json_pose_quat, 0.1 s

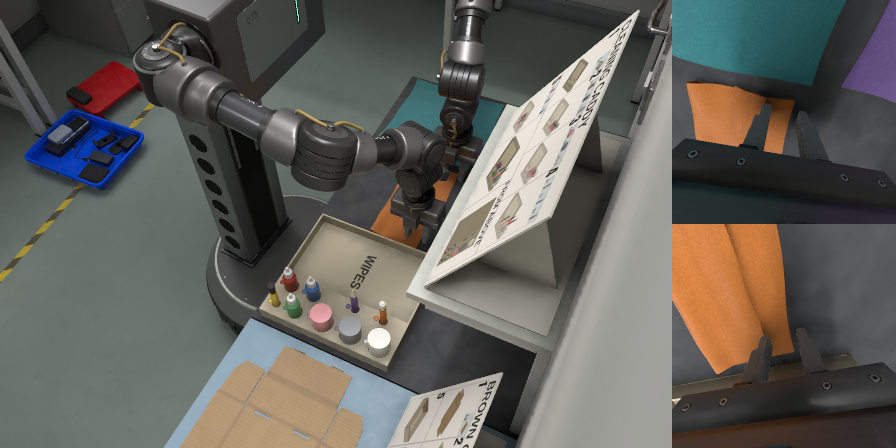R 533 -92 20, 0 0 -100, 100 8 0, 32. L 520 111 19, 0 -1 -100, 100 8 0, 32. Base. Camera 947 -884 1253, -38 47 -80, 83 54 -8
{"right": {"position": [0.533, -0.092, 0.020], "rotation": [0.001, -0.678, -0.735, 0.001], "gripper": 0.032}, "left": {"position": [0.520, 0.111, 0.019], "rotation": [0.002, 0.678, 0.735, -0.002], "gripper": 0.032}, "base": [0.000, 0.000, 0.000]}

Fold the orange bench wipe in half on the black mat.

{"right": {"position": [0.543, -0.091, 0.024], "gripper": 0.036}, "left": {"position": [0.530, 0.111, 0.022], "rotation": [0.000, 0.678, 0.735, -0.001], "gripper": 0.036}}
